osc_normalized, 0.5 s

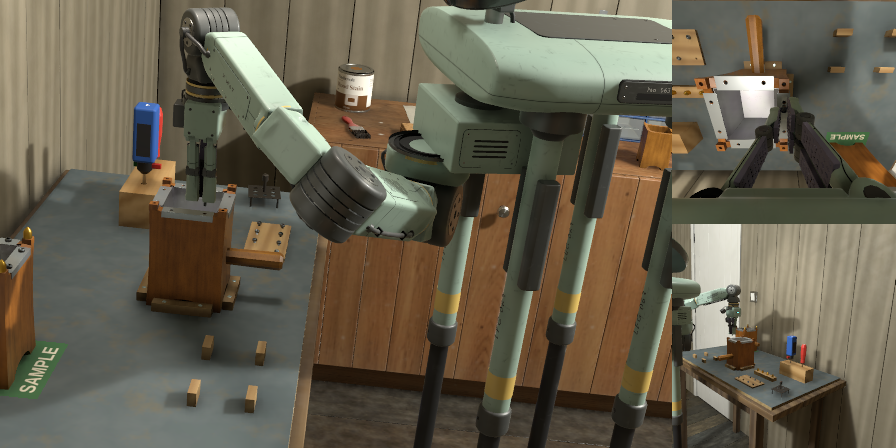R 570 -45 225, 0 0 -100, 26 97 0, 8. Base. Camera 743 1423 816, -24 -89 -39, -97 21 10

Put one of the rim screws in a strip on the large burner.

[0.001, -0.002, -0.033, 0.000, 0.000, 0.000, 1.00, 0.000, 0.000, 0.000]
